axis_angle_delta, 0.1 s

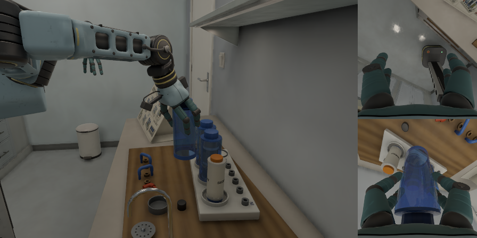R 374 -481 253, 42 -4 -91, 10 99 0, 54, tips 19 -35 130, 19 35 131, -19 35 131, -19 -35 131. L 448 319 325, 0 0 -100, 0 -100 0, 112, tips 19 66 131, 19 -66 131, -19 -66 131, -19 66 131. Base. Camera -50 -930 470, 63 71 -32, 74 -67 0

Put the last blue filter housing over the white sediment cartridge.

right position: 0.4 -6.1 4.6; rotation: 0.00 -0.04 1.00 26.5; gripper: 4.0; thumb: 0.0 1.9 -0.4; index: 0.0 -3.2 -1.0; middle: 0.0 -3.2 -0.9; ring: 0.0 3.2 -0.9
left position: 0.0 0.0 0.0
base: 0.0 0.0 0.0
